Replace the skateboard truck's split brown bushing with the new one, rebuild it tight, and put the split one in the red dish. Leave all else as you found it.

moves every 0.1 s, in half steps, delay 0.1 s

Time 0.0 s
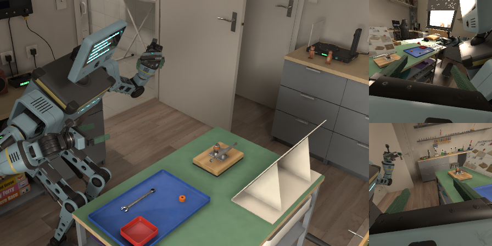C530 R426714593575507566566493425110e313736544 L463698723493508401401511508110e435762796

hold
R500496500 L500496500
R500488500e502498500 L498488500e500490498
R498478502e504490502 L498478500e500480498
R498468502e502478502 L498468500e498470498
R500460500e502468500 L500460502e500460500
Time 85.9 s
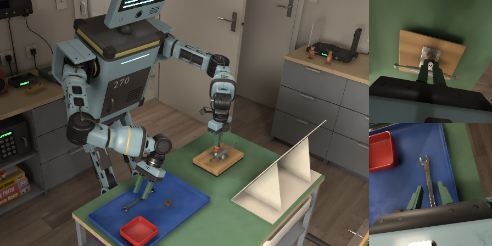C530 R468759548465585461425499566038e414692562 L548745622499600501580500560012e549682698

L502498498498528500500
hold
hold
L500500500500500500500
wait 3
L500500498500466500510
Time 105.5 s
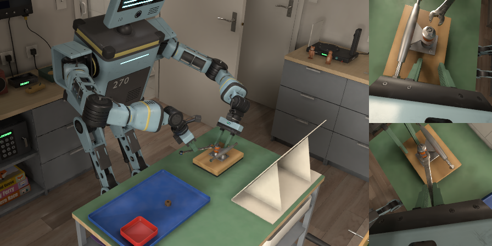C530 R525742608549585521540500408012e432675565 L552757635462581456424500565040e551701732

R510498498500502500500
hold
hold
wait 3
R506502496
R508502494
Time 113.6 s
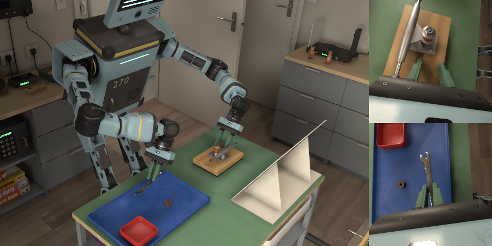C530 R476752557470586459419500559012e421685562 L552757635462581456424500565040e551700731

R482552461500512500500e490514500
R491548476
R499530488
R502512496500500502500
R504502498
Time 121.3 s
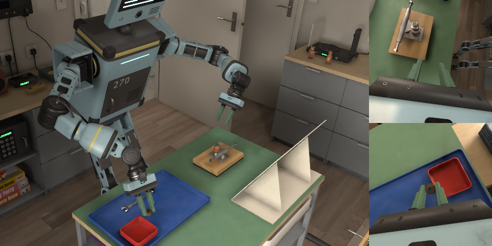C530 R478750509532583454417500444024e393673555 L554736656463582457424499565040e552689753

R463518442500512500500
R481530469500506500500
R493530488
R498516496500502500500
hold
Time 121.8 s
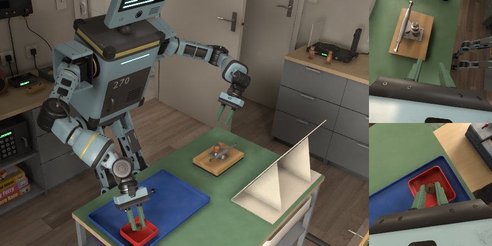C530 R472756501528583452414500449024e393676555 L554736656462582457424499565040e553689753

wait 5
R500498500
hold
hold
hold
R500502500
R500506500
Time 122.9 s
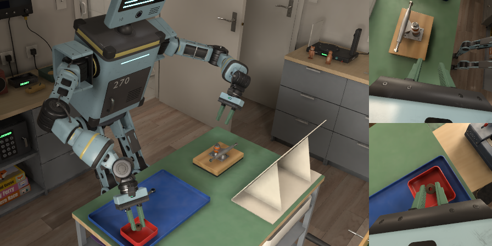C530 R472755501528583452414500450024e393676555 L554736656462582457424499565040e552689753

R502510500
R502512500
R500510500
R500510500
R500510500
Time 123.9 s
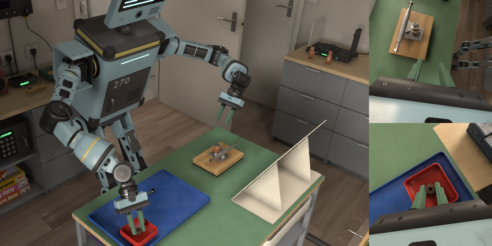C530 R472760501528583452414500450024e395679555 L554736656462582457424499565040e552689753

R500512500
R500500500
hold
hold
hold
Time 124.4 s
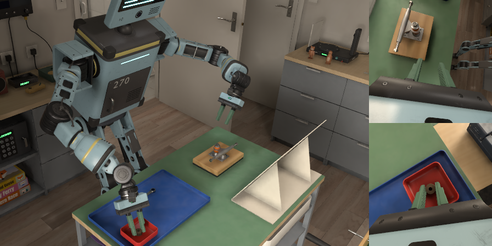C530 R472761501528583452414500450024e395679555 L554736656462582457424499565040e552689753

hold
hold
R500500500500500500520
hold
hold
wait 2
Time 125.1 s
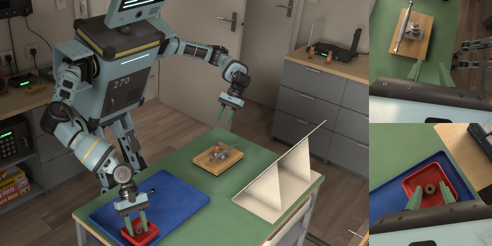C530 R472761501528583452414500450044e395679555 L554736656462582457424499565040e552689753

R500486502
R500468502
R496442506
R491422516
R481412531
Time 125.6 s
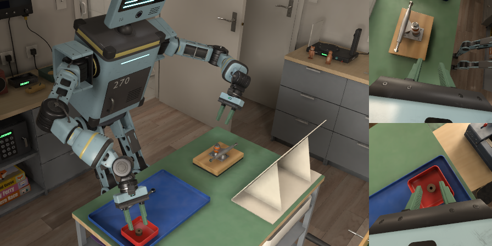C530 R471749503528583452414500450044e390674555 L554736656462582457424499565040e552689753

R470418549
R468432551e444468505
R474448543e458474506
R485472525
R494490510
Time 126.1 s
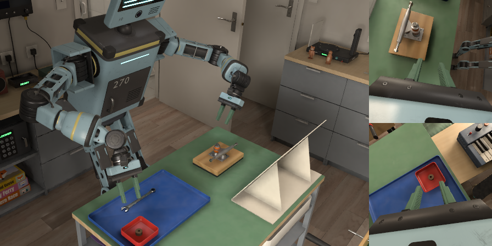C530 R465733513529583452414500449044e378667556 L554736656462582457424499565040e552689753

hold
hold
hold
hold
hold
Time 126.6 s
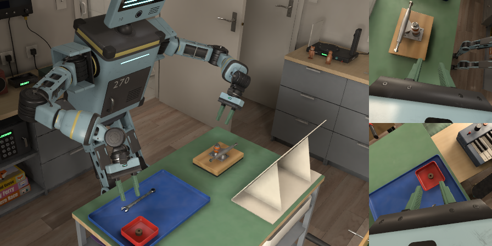C530 R464733514528583452414500450044e377667556 L554736656462582457424499565040e552689753

hold
hold
hold
hold
hold
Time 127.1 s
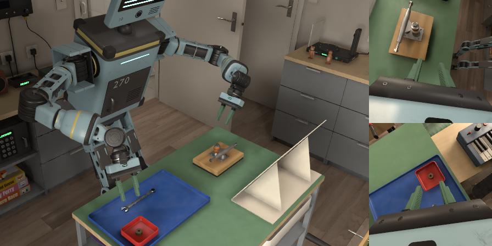C530 R464733514528583452414500450044e377667556 L554736656462582457424499565040e552689753

done
